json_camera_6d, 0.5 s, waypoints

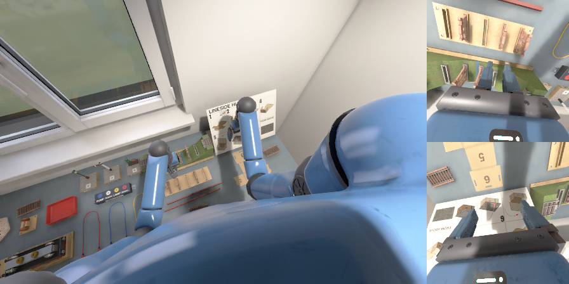R 133 -36 852, 0 49 87, -93 32 -18, 94. L -211 138 834, 0 49 87, -93 33 -18, 24. Base. Camera 919, 0 -49 -87
{"right": {"position": [0.133, -0.036, 0.852], "rotation": [0.362, 0.813, -0.456, -0.932, 0.315, -0.177], "gripper": 0.094}, "left": {"position": [-0.211, 0.138, 0.834], "rotation": [0.378, 0.808, -0.452, -0.926, 0.332, -0.180], "gripper": 0.024}, "base": [0.000, 0.000, 0.000]}

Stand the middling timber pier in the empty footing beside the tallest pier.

{"right": {"position": [0.133, -0.036, 0.852], "rotation": [0.362, 0.814, -0.455, -0.932, 0.316, -0.177], "gripper": 0.094}, "left": {"position": [-0.244, 0.205, 0.818], "rotation": [0.369, 0.813, -0.451, -0.929, 0.321, -0.183], "gripper": 0.024}, "base": [0.000, 0.000, 0.000]}
